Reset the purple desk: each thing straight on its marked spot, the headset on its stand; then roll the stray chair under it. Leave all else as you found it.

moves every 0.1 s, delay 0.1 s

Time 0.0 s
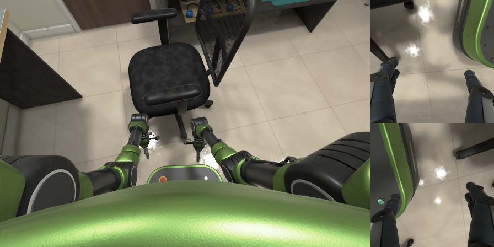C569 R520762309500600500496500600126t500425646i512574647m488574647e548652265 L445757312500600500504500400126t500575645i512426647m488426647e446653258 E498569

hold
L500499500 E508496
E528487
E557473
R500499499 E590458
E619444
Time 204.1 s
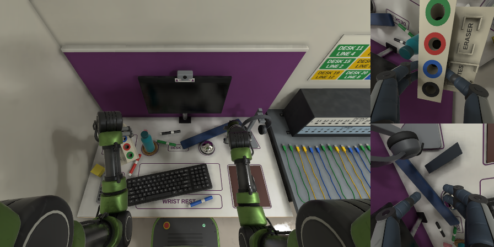C557 R560702361501595531482531407044t500469645i512529646m488530646e559658240 L429679344514591538409527469044t500531645i512470646m488470646e447658250 E500557

hold
hold
hold
hold
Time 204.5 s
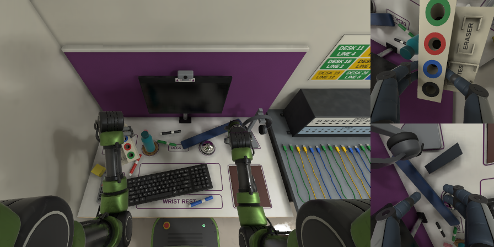C557 R559702361500595531482531407044t500469645i512529646m488530646e556658240 L428679344513592538409526469044t500531645i512470646m488470646e445658249 E500557

hold
hold
hold
hold
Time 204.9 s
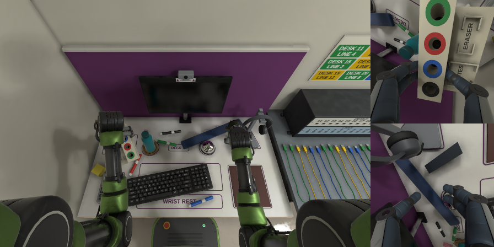C557 R560702361501595531482531407044t500469645i512529646m488530646e557658240 L429679344514591538409527469044t500531645i512470646m488470646e446658250 E500557

L493498499509500502500
L483499501517497503500
L469508507515484502500
L459519516507469497500
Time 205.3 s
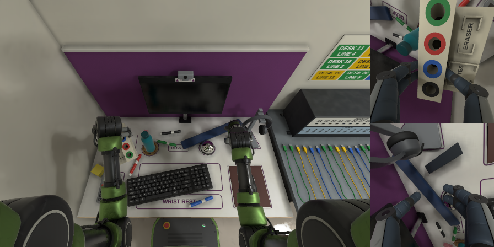C557 R559702360501595531482531407044t500469645i512529646m488530646e557658240 L425679345511587548409528470044t500531645i512470646m488470646e446658245 E500557

L456534527497456490500
L457545534491451486500
L462550536489454484500
L466551534489461485500
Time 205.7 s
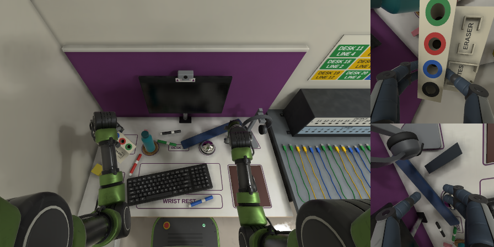C557 R559702361501595531482531407044t500469645i512529646m488530646e557658240 L408695356495589546444535425044t500531645i512470646m488470646e442656261 E500557

L471548530490467486500
L474545526490472488500
L479541522491476489500
L483537519491480490500
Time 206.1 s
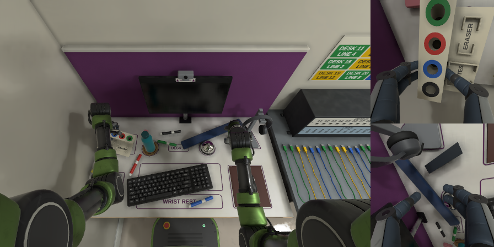C557 R559702360501595531482531407044t500469645i512529646m488530646e557658240 L400710365494594534476532408044t500531645i512470646m488470646e435650277 E500557

L488531514492484491500
L493525508492488493500
L497520503493492495500
L500515500495495497500
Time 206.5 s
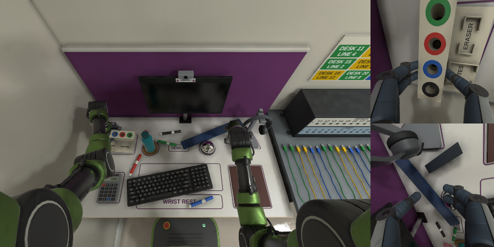C557 R560702360501595531482531407044t500469645i512529646m488530646e557658239 L396722370498597524497524403044t500531645i512470646m488470646e427640294 E500557

L501511499497498498500
L501509498
hold
hold
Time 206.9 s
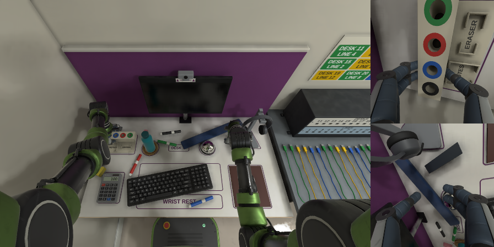C557 R559702360501595531482531407044t500469645i512529646m488530646e557658240 L395727370500598520500520402044t500530644i512469646m488469647e423632302 E500557

Li500520494
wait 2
R501496499500505500500 Lt500489498i500511498m500510498
R501492500499511500500 L501498499t500501500i500501500m500501500
R500485500499520500500 L501497499t500502500i500499500m500499500
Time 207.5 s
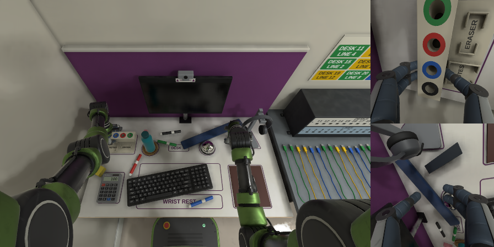C557 R560702360501595531481531407044t500469645i512529646m488530646e557658240 L395727370500598520500520402044t500530644i512469647m488469647e423632303 E500557

R500479499499526500500 L501496499500500500500t500502500i500498500m500498500
R499478499501528500500 L501493498t500503500i500497500m500496500
R499481499502526500500 L501487497t500506501i500494500m500494500
R499488499501518500500 L501479496503498501500i500495500
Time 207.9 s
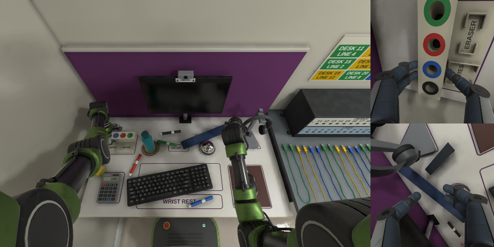C557 R560696360509595529457530415044t500469645i512529646m488530646e557658244 L395726370500598520501520402050t500533645i512466647m488466647e424632302 E500557

L505471497506496502500
L518464506511489501500t500502500
L533459518516482500500
L549459531518475496500t500501500
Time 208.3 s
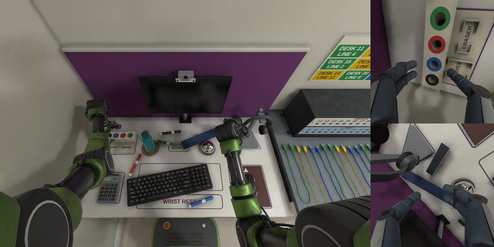C557 R559693360514595528444531423044t500469645i512529646m488530646e556658246 L397717370497597525505525403060t500538646i512462647m488462647e427640293 E500557

L558461536517472493500
L565461536515471487500
L567460529512471483500
L569458517508471478500
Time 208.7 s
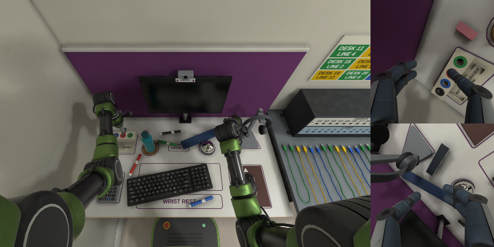C557 R559693360514595528444530423044t500469645i512529646m488530646e556658247 L418702383493589544541543419061t500539646i512462647m488462647e436645289 E500557

L570456504503472475500
L570458488498475474500
L569462475495478475500
L569470464492482477500
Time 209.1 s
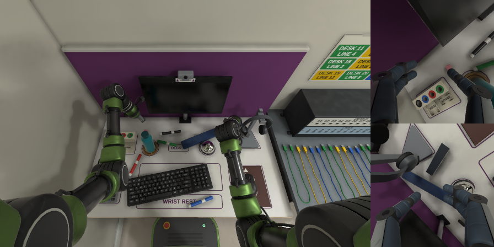C557 R559693360514595528444530423044t500469645i512529646m488530646e556658247 L442687385502589546574529440061t500539646i512462647m488461647e441648284 E500557

L568479456490485479500
L567489451489489483500
L566497448490492486500
L565505446492496491500
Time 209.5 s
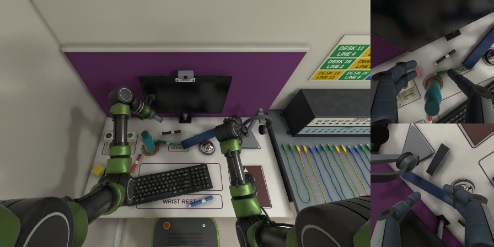C557 R559693360514595528444530423044t500469645i512529646m488530646e556658247 L463680372514591539587507452061t500539646i512462647m488461647e444652276 E500557

L564511445495498494500
L562515445496499497500
L562518445497500498500
L560520446497500499500
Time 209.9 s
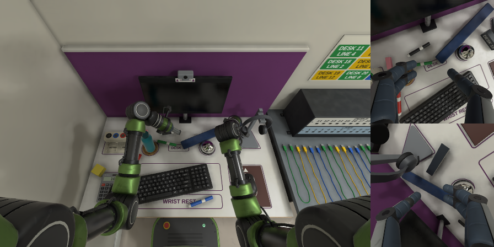C557 R559693360514595528444530423044t500469645i512529646m488530646e556658247 L485683354520593532589496455061t500539646i512462647m488461647e449656261 E500557

L558522447497501500500
L550521454495500501500
L540518462495500502500
L524511477496500501500
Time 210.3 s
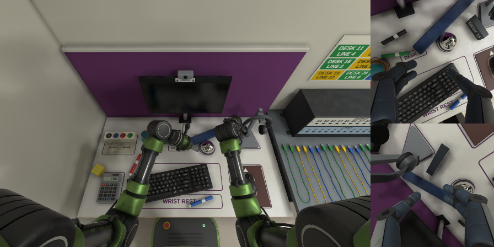C557 R559693361514595528444530423044t500469645i512529646m488530646e556658247 L506691336519594528589495456061t500539646i512462647m488461647e449658249 E500557

L511505488
hold
hold
hold
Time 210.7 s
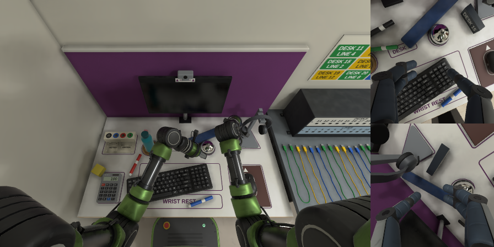C557 R559694361514595528444530423044t500469645i512529646m488530646e556658247 L512694330518595525590494456061t500539646i512462647m488461647e449658248 E500557

B500502504
B499509517
B497518534
B496527551
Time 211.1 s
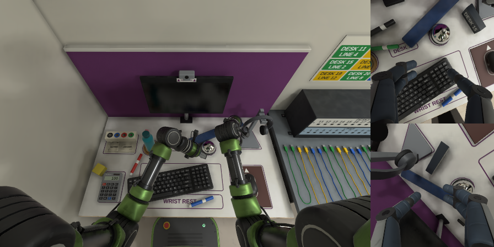C557 R558694361513595528444530423044t500469645i512529646m488530646e554658247 L511694330518595525590494456061t500539646i512462647m488461647e447658247 E500557

B495533562
B494537568
L499499499500500500500 B494536568
B494533563
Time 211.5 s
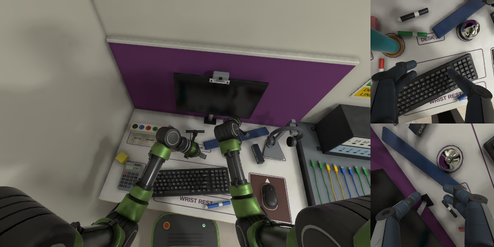C557 R559693360514595528444530423044t500469645i512529646m488530646e554658248 L512694330519595525589494456061t500539646i512462647m488461647e447658245 E500557

R503499498501500500500 B495526552
B497518536
R503500499 B499509518
hold
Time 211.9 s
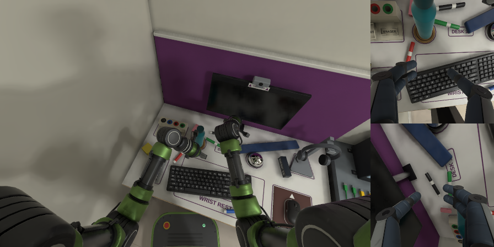C557 R560693361514595528444531423044t500469645i512529646m488530646e558658247 L513693330519595525589494456061t500539646i512462647m488461647e451658248 E500557

hold
hold
hold
hold
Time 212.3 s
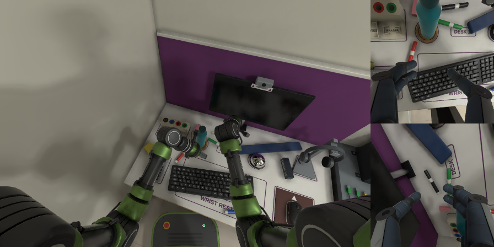C557 R559694361514595528444531423044t500469645i512529646m488530646e555658247 L512694330518595525590494456061t500539646i512462647m488461647e448658248 E500557

hold
R499502499e500503501 L499503499e500503501
R500510500e500510501 L500510500e500510501
R501519500e500518501 L501519500e500518501
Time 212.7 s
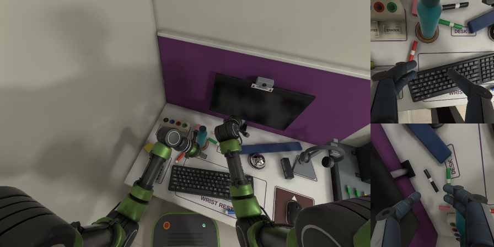C557 R559693361514595528444531423044t500469645i512529646m488530646e556658247 L512694330518595525589494456061t500539646i512462647m488461647e449658248 E500557

R500527499e500524500 L500527499e500524500
R500531499e500526500 L500531499e500526499
R499529499e500526500 L499529499e500526500
R500526499e500526500 L500526499e500526500
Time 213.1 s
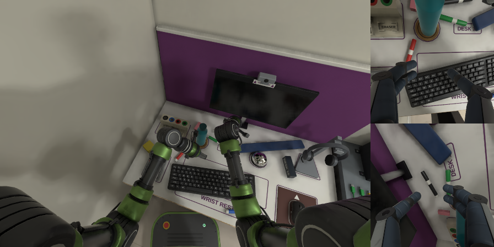C557 R559695361514595528444531423044t500469645i512529646m488530646e556658247 L512695330518595525589494456061t500539646i512462647m488461647e449658247 E500557

R500524499e500526500 L500524499e500526501
R500525499e500526500 L500524499e500526501
R500523499e500526501 L500523499e500526501
R500517499e500525501 L500517499e501525502
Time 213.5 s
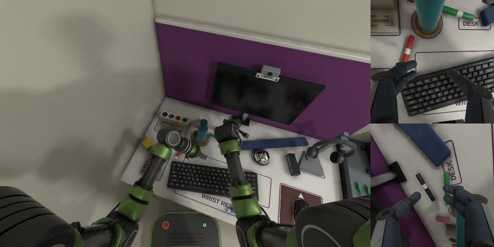C557 R559695361514595528444531423044t500469645i512529646m488530646e556658247 L512695330518595525589494456061t500539646i512462647m488461647e449658248 E500557

hold
hold
hold
hold
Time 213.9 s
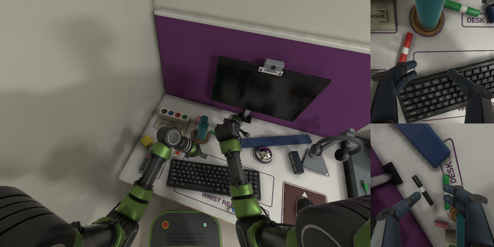C557 R559693361514595528444531423044t500469645i512529646m488530646e556658247 L512693330518595525590494456061t500539646i512462647m488461647e449658248 E500557

hold
R500503508495494501500 L487499490500492500500t500498500i500502500m500502500
R501506518489487503500 L474498479500483500500t500490500i500510500m500510500
R500509534482477505500 L457498463500469500500t500488500i500512500m500512500
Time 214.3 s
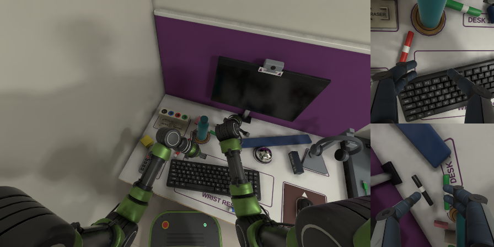C557 R559694362512596526446528420044t500469645i512529646m488530646e556658248 L510693329517595525591494460059t500538646i512462647m488462647e448658247 E500557

R499509544479472506500 L447498451500458501500t500488500i500512500m500512500
R500509542481472505500 L441499443500449501500t500494499i500505499m500505499
R503509531486477504500 L440500440500446501500t500497500i500503500m500503500
R503513515492486502500 L442501442501448500500t500494499i500505499m500505499
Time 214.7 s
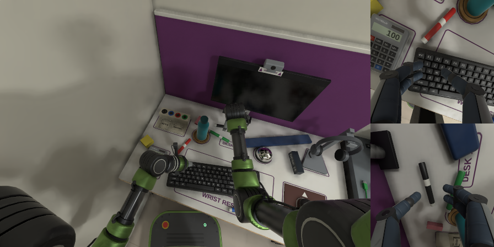C557 R559698375502600505473505404044t500469645i512529646m488530646e556655268 L492693312502595530599495509034t500526645i512474646m488474647e436655222 E500557

R502514505 L444501447501454500500t500488496i500510497m500510497
R500511500 L453500458502464499500t500498500i500502500m500502500
L464500470501474500500t500505501i500498501m500498501
R500502500 L479501483501485500500t500507502
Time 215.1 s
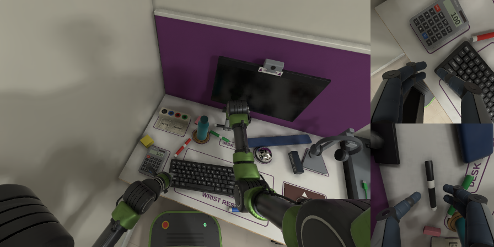C557 R560702378500600500481500402044t500469645i512529646m488530646e557653275 L473693295487595528582494557022t500519644i512480645m488480646e417643201 E500557

hold
hold
hold
hold
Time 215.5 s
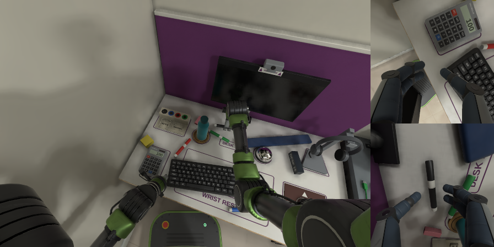C557 R560702378500600500481500402044t500469645i512529646m488530646e557652275 L469694292485595527576494565030t500524645i512477646m488477647e412639198 E500557

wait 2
L501500499500499500500
R501499500
hold
L500500499
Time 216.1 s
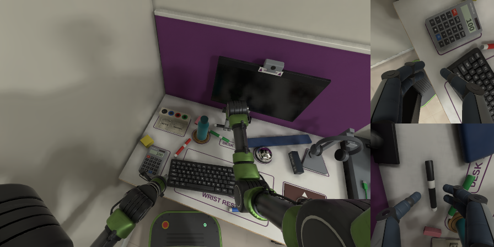C557 R560702378500600500481500402044t500469645i512529646m488530646e557653275 L470694292484595527576494565030t500524645i512477646m488477647e411639199 E500557

hold
hold
R500508499t500504500i500495500m500496500
R500517499
R501522499t500504500m500496500
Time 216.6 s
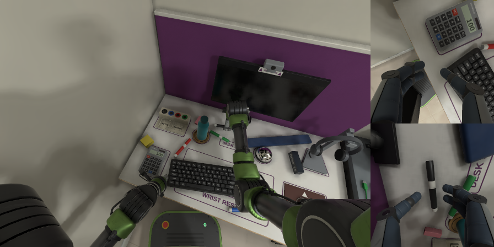C557 R560705378500600500481500402038t500471645i512526646m488527646e557652275 L470694292484595527575494565030t500524645i512477646m488477647e411639199 E500557

R501519499t500504500i500495500m500496500
R501512499t500504500m500496500
Rt500504500i500496500m500496500
Rt500504500i500496500m500496500
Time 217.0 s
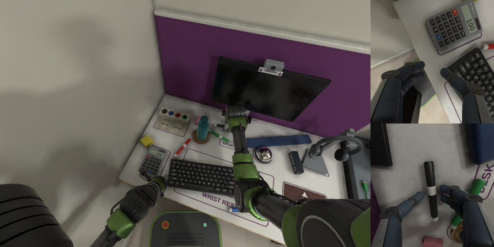C557 R560710378500600500481500402030t500476645i512522646m488523646e557653274 L470694292484595527575494565030t500525645i512477646m488477647e411639199 E500557

R500501499t500504500i500496500m500496500
Rt500504500i500496500m500496500
Rt500504500i500496500m500496500
Rt500504501i500496501m500496501
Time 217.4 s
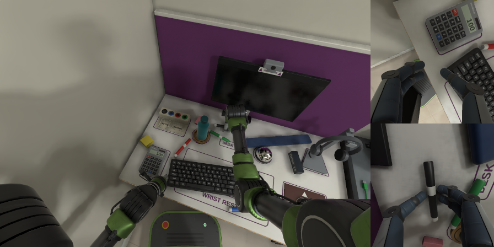C557 R560710378500600500481500402021t500481645i512518646m488519646e557653275 L470694292484595527575494565030t500525645i512477646m488477647e411639199 E500557

Ri500496501m500496501
Rt500504500i500495500m500496500
Rt500505500i500494500m500494500
Rt500501500i500499500m500494500
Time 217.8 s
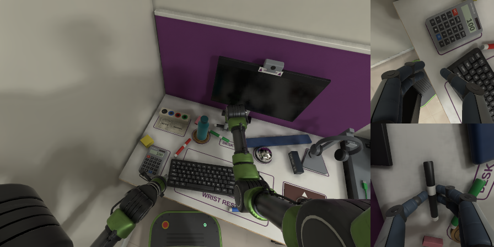C557 R560709378500600500481500402014t500483646i512514647m488515647e557653275 L470694292484595527575494565030t500524645i512477646m488477647e411639199 E500557

Rt500504498i500497498m500497498
Rt500510496i500492497m500493497
Rt500516493i500488495m500490495
Rm500489496
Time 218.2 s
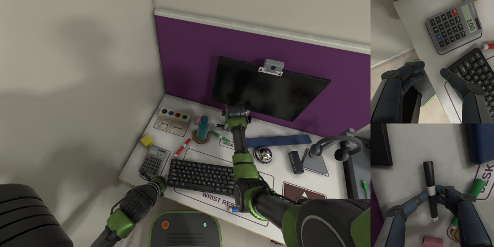C557 R560709378500600500481500402013t500484645i512514647m488514646e557653275 L470694292484595527575494565030t500525645i512477646m488477647e411639199 E500557

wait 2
R500486496500502506500
R500470491501506514500
R499453477500513528500
R496445461498519540500
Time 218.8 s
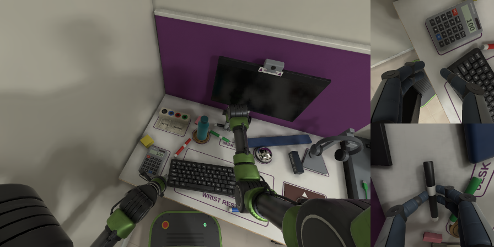C557 R560704377491600501477499403012t500485645i512513646m488514646e558653272 L470694292484595526575494565030t500524645i512477646m488477647e411639198 E500557

R490443449494524549500
R484445445490526552500
R478450449485526552500
R474455456482526552500
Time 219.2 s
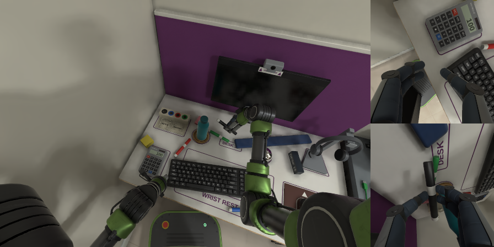C557 R555685361440580505458473413012t500485645i512513646m488514646e561656260 L469694292484595527576494565030t500524645i512477646m488477647e411639199 E500557

R469460465478525551500
R466464472475525550500
R462469481472523549500
R459472488471523548500
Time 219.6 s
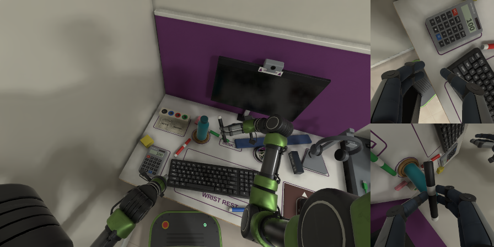C557 R543670349407535514464429439012t500485645i512513646m488514646e559658250 L470694292484595527575494565030t500525645i512477646m488477647e411639199 E500557

R456477495470522548500
R454480500468521547500
R451484506467520547500
R449487512466520546500
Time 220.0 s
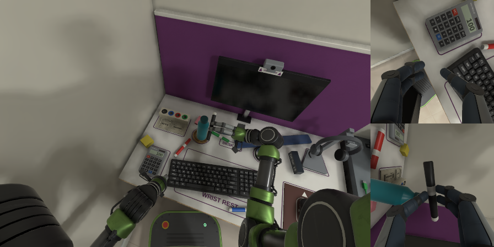C557 R528661348407489535502403476012t500485645i512513646m488514646e556658240 L470694292484595527575494565030t500525645i512477646m488477647e411639199 E500557

R445492520465520545500
R443496527465519545500
R440503536464518544500
R439510544463517543500
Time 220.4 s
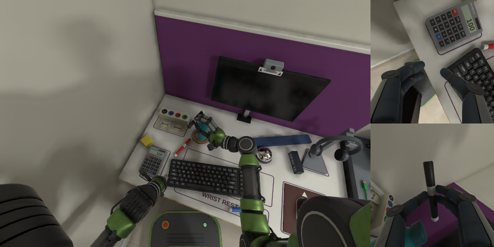C557 R512657355428467561546411506012t500485645i512513646m488514646e556658236 L470694293484595527575494565030t500525645i512477646m488477647e411639199 E500557

R439517551464516539500
R441522555466514536500
R444527558468513533500
R447531558469512530500
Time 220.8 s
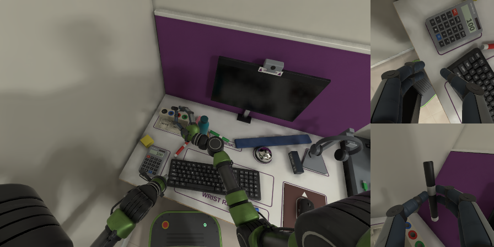C557 R490663374462474589587456524012t500485645i512513646m488514646e554658251 L470694292484595527575494565030t500525645i512477646m488477647e411639199 E500557

R453535555471511527500
R460536549474509523500
R472532536482506516500
R483526523
